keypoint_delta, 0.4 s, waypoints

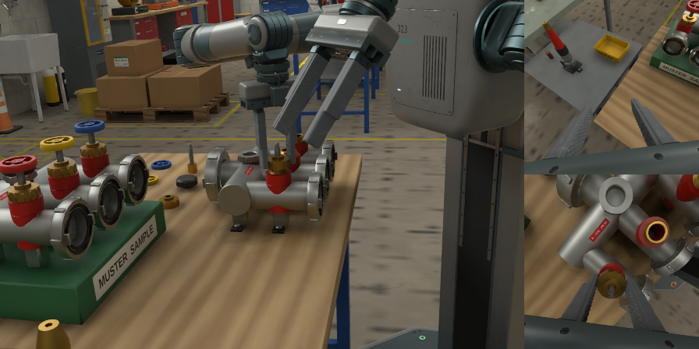R 9 365 1123, 0 100 1, 94 -1 33, 48. L 36 202 743, -54 79 -29, -47 0 88, 70. Base. Camera 513, -2 33 94, 100 6 0

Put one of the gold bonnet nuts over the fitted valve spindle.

R501508500508500503489500497 L500500500 B500500500
